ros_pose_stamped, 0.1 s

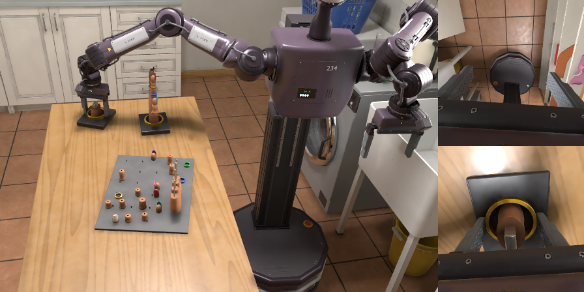R -90 -786 918, 0 1 -100, -26 -96 -1, 73. L 538 61 1184, 0 0 -100, 0 -100 0, 110. Base. Camera 1377 -495 1829, -80 11 -59, 9 99 6
right_pose: {position: {x: -0.0896, y: -0.7864, z: 0.9176}, orientation: {x: -0.991, y: 0.133, z: 0.000, w: 0.004}}
right_gripper: {position: 0.0728}
left_pose: {position: {x: 0.5378, y: 0.0607, z: 1.1842}, orientation: {x: -1.000, y: 0.000, z: 0.001, w: 0.001}}
left_gripper: {position: 0.1100}
base: {forward: 0.0000, left: 0.0000, turn_left: 0.000}

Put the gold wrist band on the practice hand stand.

right_pose: {position: {x: -0.0897, y: -0.7864, z: 0.9180}, orientation: {x: -0.991, y: 0.135, z: 0.000, w: 0.004}}
right_gripper: {position: 0.0838}
left_pose: {position: {x: 0.5378, y: 0.0607, z: 1.1842}, orientation: {x: -1.000, y: 0.000, z: 0.000, w: 0.001}}
base: {forward: 0.0001, left: 0.0000, turn_left: 0.000}
